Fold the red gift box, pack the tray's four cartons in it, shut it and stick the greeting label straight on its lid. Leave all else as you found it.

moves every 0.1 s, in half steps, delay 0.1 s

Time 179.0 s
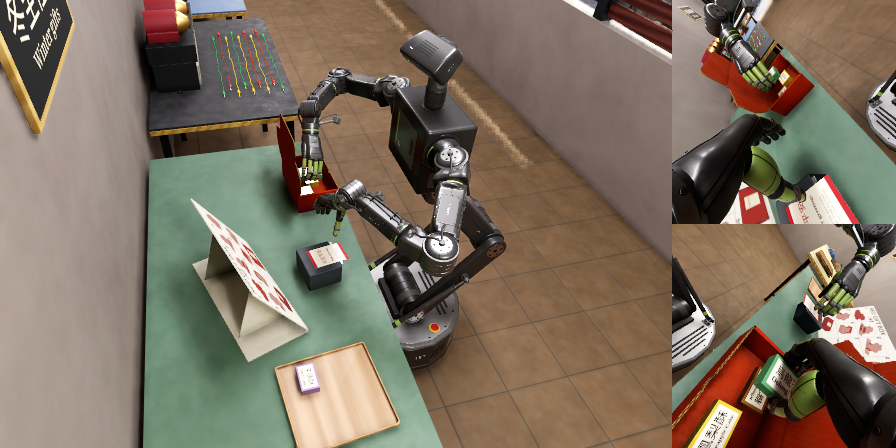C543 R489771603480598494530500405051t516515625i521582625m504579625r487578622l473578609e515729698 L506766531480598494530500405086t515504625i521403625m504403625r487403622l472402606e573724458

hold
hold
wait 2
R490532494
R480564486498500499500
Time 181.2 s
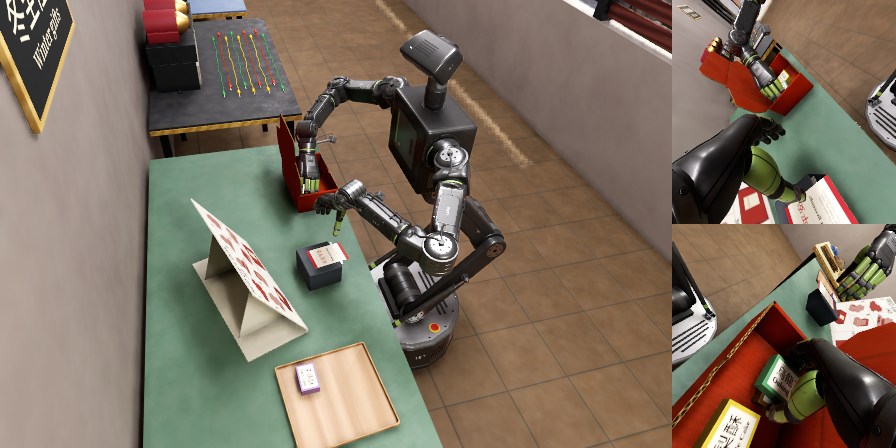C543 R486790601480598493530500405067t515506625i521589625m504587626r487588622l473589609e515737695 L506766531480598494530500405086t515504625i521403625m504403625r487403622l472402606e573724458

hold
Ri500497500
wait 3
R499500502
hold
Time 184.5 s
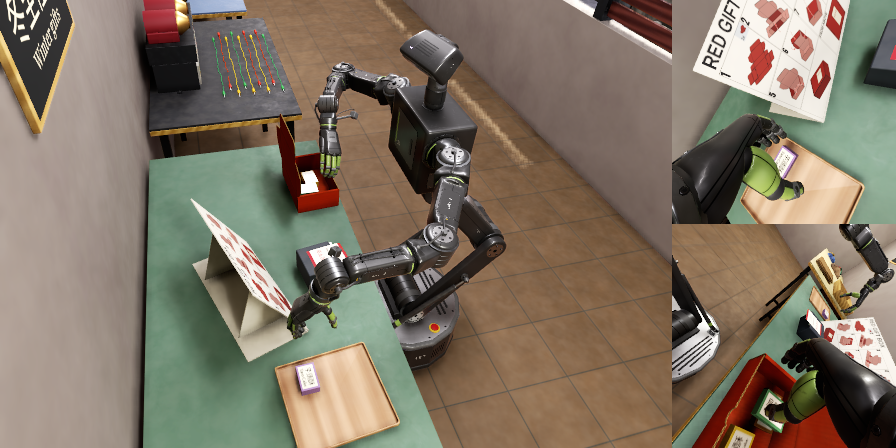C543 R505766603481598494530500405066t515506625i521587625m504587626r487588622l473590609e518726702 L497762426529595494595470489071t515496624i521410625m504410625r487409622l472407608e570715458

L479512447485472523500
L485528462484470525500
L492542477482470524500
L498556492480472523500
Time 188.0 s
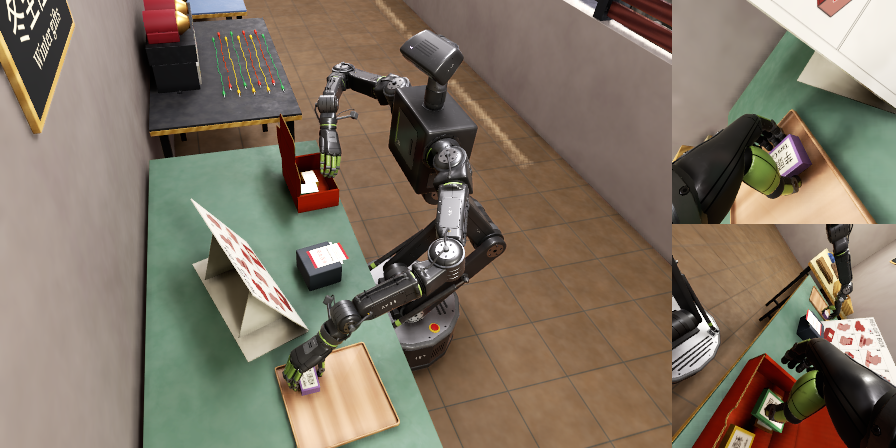C543 R505766604481598494530500405066t515506625i521587625m504587626r487588622l473590609e518726702 L492796414505598480597500525052t515487624i521419625m504421625r487419622l473419609e579728458

Lt500496500i500505500m500505500r500505500l500504500
Lt500496500i500505500m500505500r500506500l500504500
Lt499501500i500505500m500500499r500506500l500504500
Li500502500r500506500l500504500
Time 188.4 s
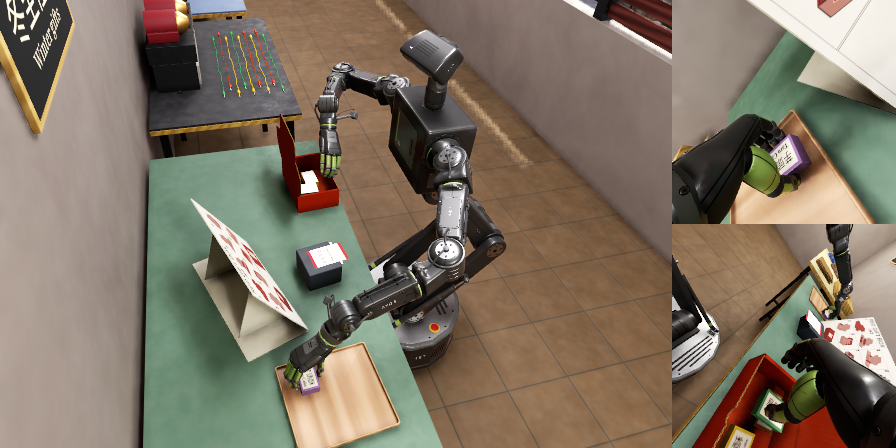C543 R505766604481598494530500405066t515506625i521587625m504587626r487588622l473590609e518726702 L492796414505598480597500525047t516486625i521424626m504424626r487425622l472424609e579728458

Lt500494500m500502500r500501500l500504500
Lt500489499i500503499m500504500r500503499
Lt500486498i500505499
Lt500488498i500506499
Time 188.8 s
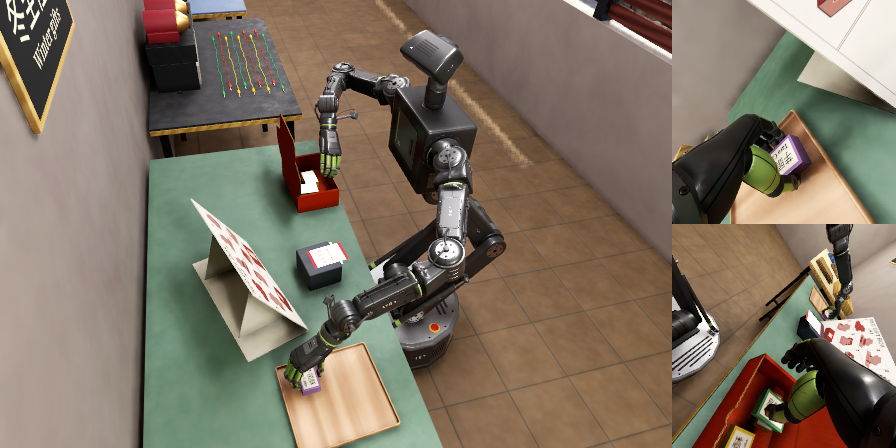C543 R505766603481598494530500405066t515506625i521587625m504587626r487588622l473590609e518726702 L492796414505598480597500525045t516485625i521424625m504425625r487426622l472427609e579728458

Lt500488498i500507499m500505499l500501500
hold
hold
Lt499488498
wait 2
R502454501 L501452503
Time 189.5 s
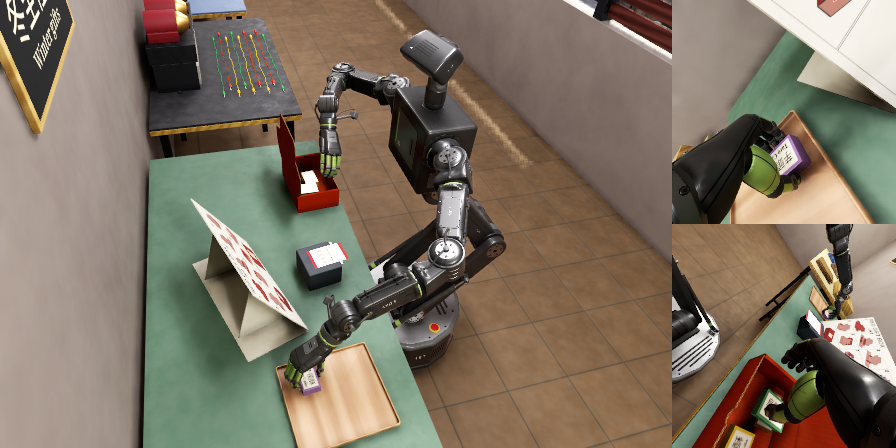C543 R505766603481598494530500405066t515506625i521587625m504587626r487588622l473590609e518726702 L492796414505598480597500525044t516485624i521425625m504426625r487427622l472428609e579728458

R500408500 L501406503
R502388501 L502380501500502500500e519454490
R503390502498502499500e477460487 L502382501498506499500
R502390501 L502384501498508499500
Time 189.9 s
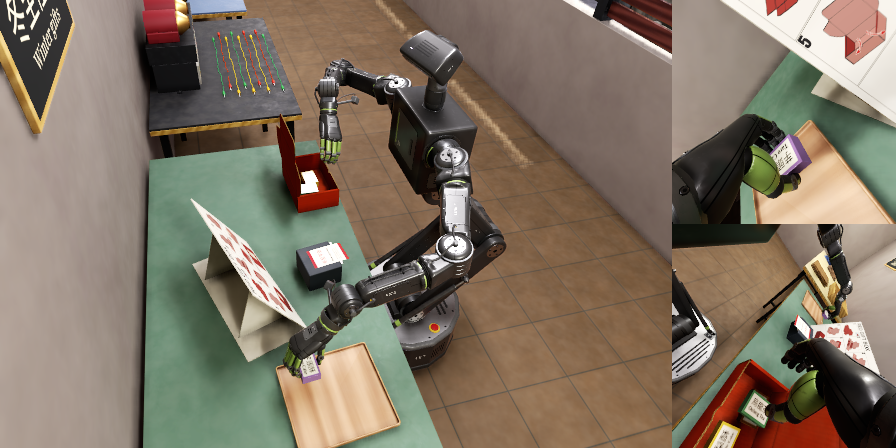C543 R505748603480598494530500405066t515506625i521587625m504587626r487588622l473590609e515722700 L492778414505598480597500524044t516485624i521425625m504426625r487427622l472428609e582722456

R499392502 L501386503500512500500
R488398505 L501386503500514500500
R471406507 L502384501500516500500
R442432513 L501384503500516500500
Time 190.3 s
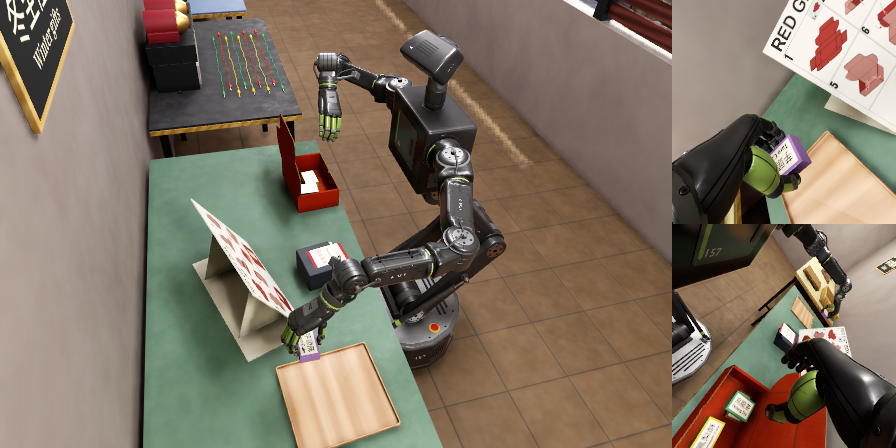C543 R502723604481598494529500404066t515506625i521587625m504587626r487588622l473590609e508712694 L492751414503598479599500514044t516485624i521425625m504426625r487427622l472428609e582714455

R416460519500498500500 L500384504500516500500
R400484522 L503386504500516500500
R399496521 L503384504498518499500
R399500521 L503384506498518499500t498488499
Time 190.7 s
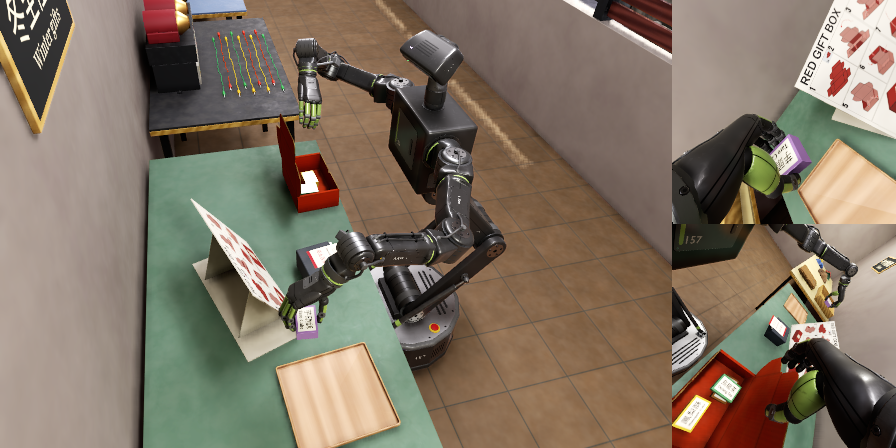C543 R482718607481598493530499405066t515506625i521587625m504587626r487588622l473590609e504712690 L492727414500598479600500501044t516485624i521425625m504426625r487427622l472428609e575707457

R399500521e480496475 L505390516500518500500
R399502521e476492470 L508416546500520500500
R400502519e475492463 L510446577500520500500
R402512518e474496460 L515484596500520500500
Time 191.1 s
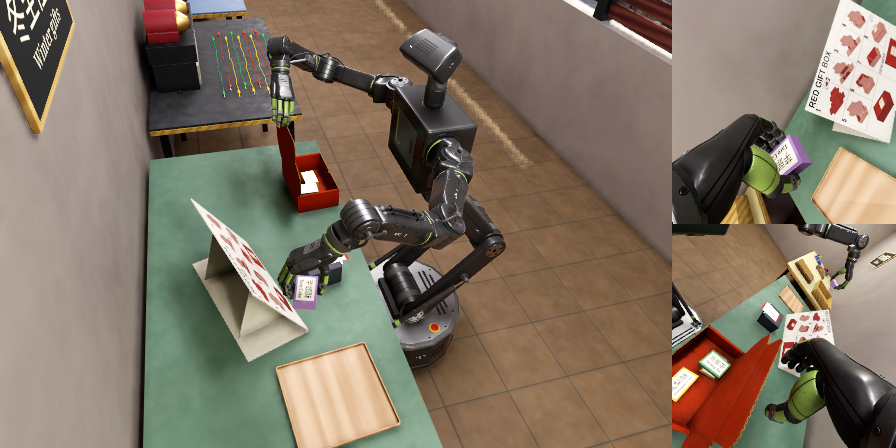C543 R459719611481598493530500405066t515506625i521587625m504587626r487588622l473590609e499711683 L492710423497598479599500487044t515485625i521425625m504426625r487427622l472428609e572700458

R410524518 L516508606500518500500e547522485
R433556513 L517526608501516498500e546522487
R460584510500500500500 L515528612501516498500e542518491
R483600506 L515526612503516499500
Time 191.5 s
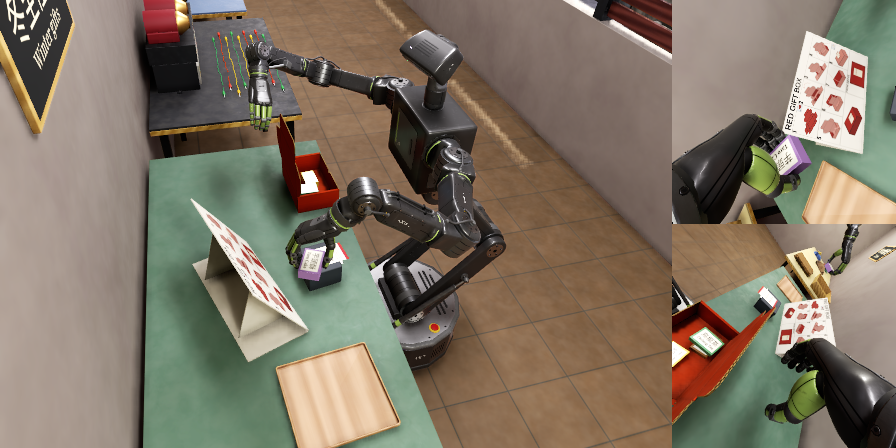C543 R444730613481598494530500405066t515506625i521587625m504587626r487588622l473590609e496714678 L495713445495598479597500474044t515485625i521425625m504426625r487427622l472428609e582704456

R497596505 L515526612503516499500
R503560504 L515526612502518501500
R502520501 L515528612502518501500
L516526610503516499500
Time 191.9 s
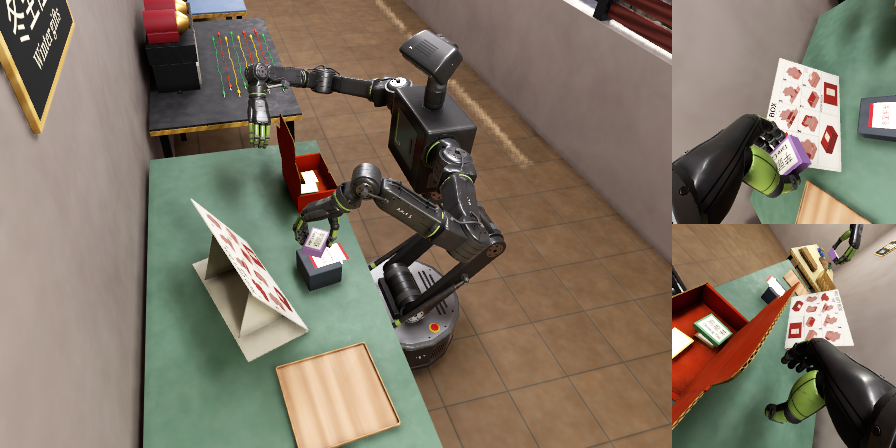C543 R443743614481598493530499405066t515506625i521587625m504587626r487588622l473590609e498721680 L497718465492598480593500463044t515485625i521425625m504426625r487427622l472428609e586707455

L514524602503514499500
L509514565501510498500
hold
Lt500487498i500505500
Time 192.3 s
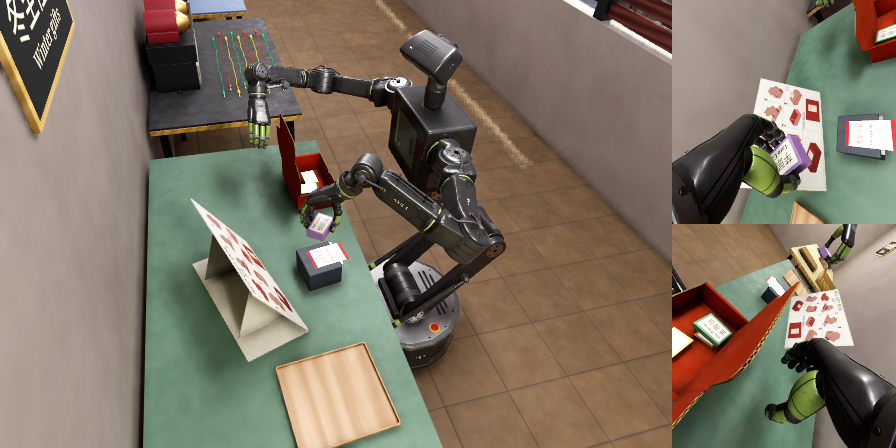C543 R443743614481598493530499405066t515506625i521587625m504587626r487588622l473590609e498721680 L499722482491598481589499455044t515485625i521425625m504426625r487427622l472428609e586708455

L503498499502500501500
R503498502
hold
hold
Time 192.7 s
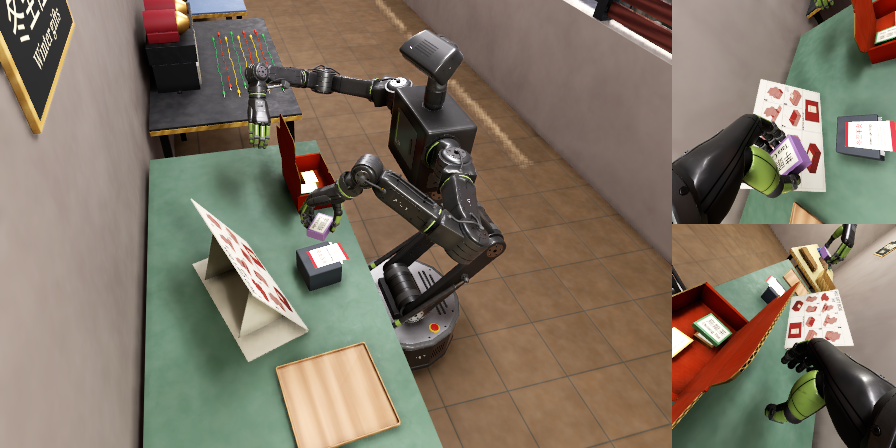C543 R444743614481598493530500405066t515506625i521587625m504587626r487588622l473590609e498721680 L499722482491598482589500455044t515485624i521425626m504426625r487427622l472428609e586708455

hold
L507508545500506500500
L513520590500514500500e487494502
L515524612500518500500e476498502
L516522610500516500500e465498505
